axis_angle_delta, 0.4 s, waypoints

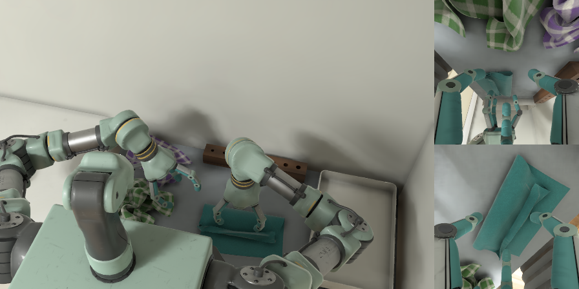R 432 -129 54, -1 0 -100, -100 -2 1, 93, tips 0 -55 147, 47 27 147, -47 27 147. L 455 39 84, 1 -50 -86, 86 44 -25, 84, tips 0 50 147, 43 -25 147, -43 -25 147. Camera -302 -239 1205, 63 15 -76, 24 -97 0

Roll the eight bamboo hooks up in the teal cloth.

right position: -0.1 0.1 -3.5; rotation: 0.14 -0.31 0.94 0.8; gripper: 9.3; thumb: 0.0 0.0 0.0; index: 0.0 0.0 0.0; middle: 0.0 0.0 0.0
left gripper: 8.4; thumb: 0.0 0.0 0.0; index: 0.0 0.0 0.0; middle: 0.0 0.0 0.0
